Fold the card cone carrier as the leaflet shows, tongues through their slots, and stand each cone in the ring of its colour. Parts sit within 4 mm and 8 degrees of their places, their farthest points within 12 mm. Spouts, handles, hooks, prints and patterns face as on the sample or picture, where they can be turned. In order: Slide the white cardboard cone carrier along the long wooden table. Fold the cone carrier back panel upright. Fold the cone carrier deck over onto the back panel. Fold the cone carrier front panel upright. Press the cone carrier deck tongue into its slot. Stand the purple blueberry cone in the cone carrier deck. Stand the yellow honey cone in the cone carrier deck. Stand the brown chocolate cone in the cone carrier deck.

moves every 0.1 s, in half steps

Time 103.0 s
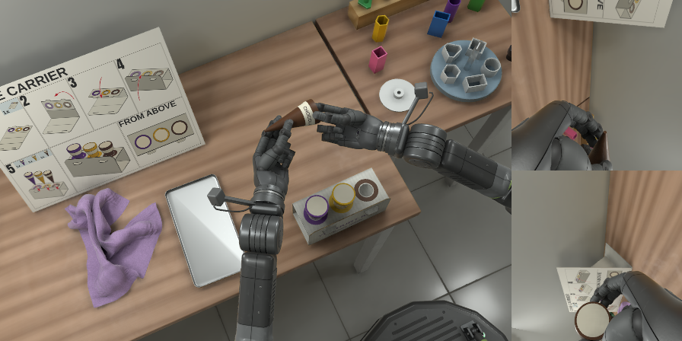C568 R511739376409459501467574558043t515517624i524576625m506575625r491540560l479539554e626778338 L496738370548464580532422446023t516474625i524437625m506434626r490457556l478458551e481766246

Lt500505500i500493500m500494500r500501501l500501501
Lt500512499i500488500m500489499r500501502l500500503
Rr500501499l500501499 Lt500512500i500487501m500489500r500502506l500501504
Lt500508500m500492500r500501504l501502506
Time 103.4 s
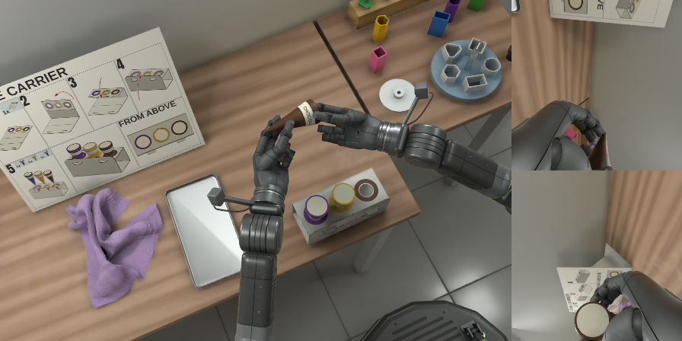C568 R511739376409459501467574558043t515517624i524576625m506575625r490540558l479540552e626778338 L496738370548464580532422447043t516483624i524426625m506424625r490458558l478458553e481766246

Li500495500r500502504
Rr500501499l500501499 Lr500502503l500501502
Lt500499500r500501503l500500502
hold
Rr500502499 Lr500500502
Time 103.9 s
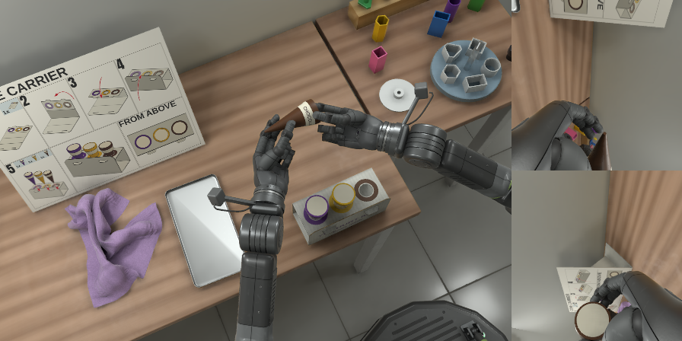C568 R511739376409459501467574558043t515517624i524576625m506575625r490541556l478542551e626778338 L496738370548464580532422446050t515486624i524421625m506421625r490460564l478460559e481766246

L501496498r500500502
Ll501501501
L499496496r500499501
L499498496
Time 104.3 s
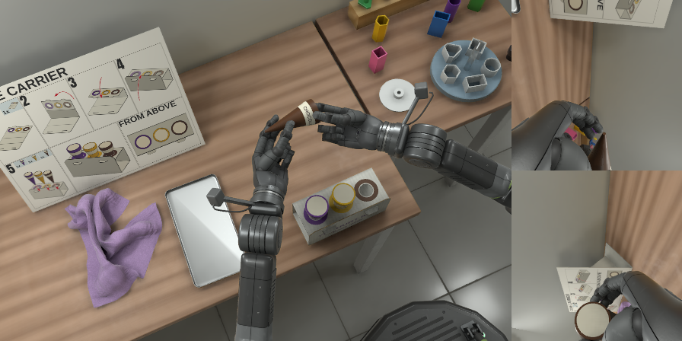C568 R511739376409459501467574558043t515517624i524576625m506575625r490543556l478542551e626778338 L496737369548464580532422446050t515485624i524421625m506421625r490460566l479461560e481766246

L495498495
R506496501 L492498492
R527490508501500498500e522494513 L482502478
R548486513505498495500e544488526 L470510462
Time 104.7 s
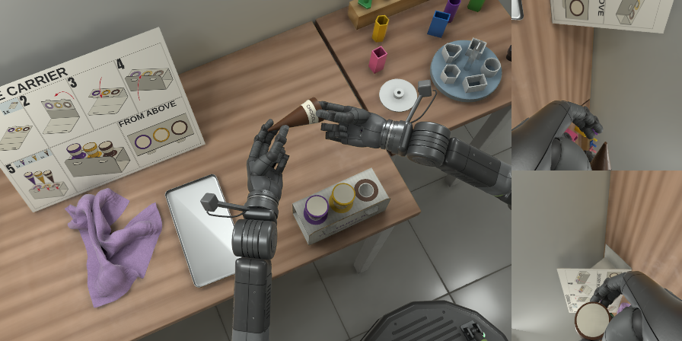C568 R514738377409460501468574558043t515517624i524576625m506575625r490543556l478542551e628778339 L492738366547464581532422447050t515485624i524421625m506421625r490460566l479461560e480765243

R553488505513494486500 L459510452498502507500
R543496491521492476500 L453506452495502514500
R533502484524490471500 L458500463493502520500
R526504481526490471500 L467496473490502525500
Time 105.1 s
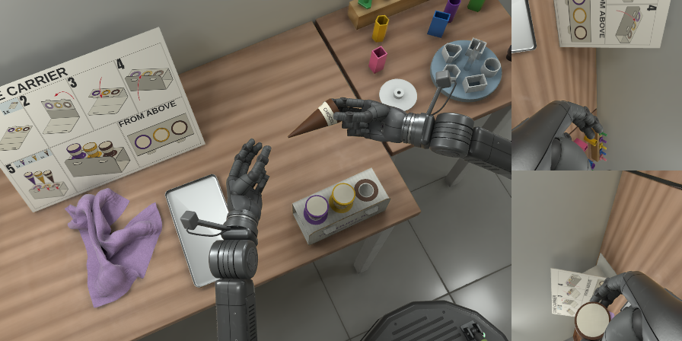C568 R522738375403476491476570567043t515517624i524576625m506575625r490543556l478542551e638773346 L483740358552473581540423449050t515485624i524421625m506421625r490460566l479461560e478761233

R524506480526488471500 L475492483487504530500
R526504479526488471500 L478490487485504531500
R526504479524490471500e527458526 L481490488487504530500
R524504480524490471500 L483490488487502530500
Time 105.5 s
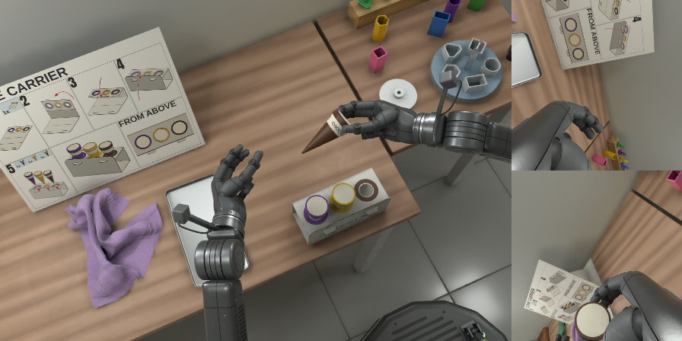C568 R526741371402499481484561577043t515517624i524576625m506575625r490543556l478542551e644766351 L478740355558493581554429455050t515485624i524421625m506421625r490460566l479461560e476756232

R523504478526490471500 L483490488487502530500
R523504478526490471500 L481488488487502532500
R523502478526488471500 L483488490487504530500
R523502478526488471500 L483488490487504530500
